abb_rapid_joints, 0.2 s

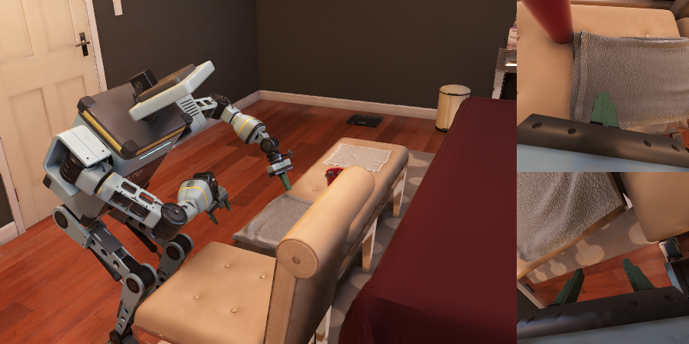R joints 90 -14 -98 91 42 -71 125, 293 243 542, 6 41 -91, -29 -87 -41, 71. L joints -18 79 27 99 95 -30 -26, 451 549 559, 51 -19 -84, -31 -95 2, 0. Torso joints 199. Camera 1291 -1218 1546, -44 79 -42, 88 47 -4
T_ROB_R: MoveAbsJ [90.2,-13.8,-97.6,91.2,41.8,-71.4,125.3], vmax, fine, tool0;
T_ROB_R: g_MoveTo 70.8;
T_ROB_L: MoveAbsJ [-17.7,79.1,27.3,99.2,95.3,-30.2,-25.8], vmax, fine, tool0;
T_ROB_L: g_MoveTo 0.0;
Set_torso [199.3];

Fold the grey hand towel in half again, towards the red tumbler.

T_ROB_L: MoveAbsJ [-19.7,85.3,25.5,100.9,81.3,-24.8,0.5], vmax, fine, tool0;
